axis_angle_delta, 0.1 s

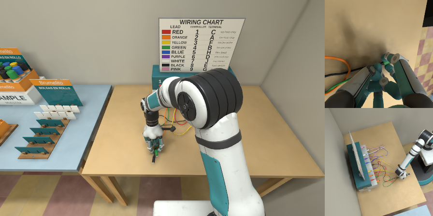R 436 225 852, -30 -7 -95, -50 86 10, 24, tips 0 25 106, 22 -7 149, 14 20 150, 5 -11 124, 23 9 78. Base. Head 0 45. Camera 23 188 1557, 71 0 -71, 0 -100 0

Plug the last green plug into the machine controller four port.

position: 0.1 0.0 -0.3; rotation: -0.27 -0.96 0.12 0.3; gripper: 2.8; thumb: 0.0 0.3 -0.6; index: -0.5 0.3 -0.1; middle: -0.2 -0.6 -0.1; ring: 0.7 -0.6 -1.2; little: -0.2 -0.3 1.3
base: 0.0 0.0 0.0
